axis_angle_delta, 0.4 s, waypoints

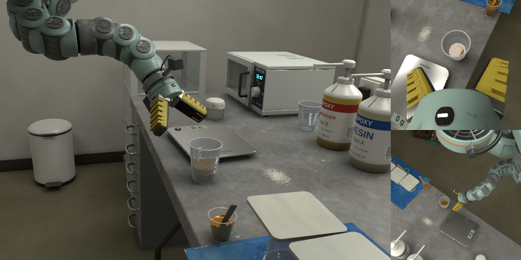R 223 -313 861, -15 -70 -70, -98 20 0, 87. Camera -398 -669 1109, 83 44 -34, 48 -88 4

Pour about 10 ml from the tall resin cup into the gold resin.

position: -0.2 -1.0 -1.9; rotation: -0.91 0.18 -0.36 4.0
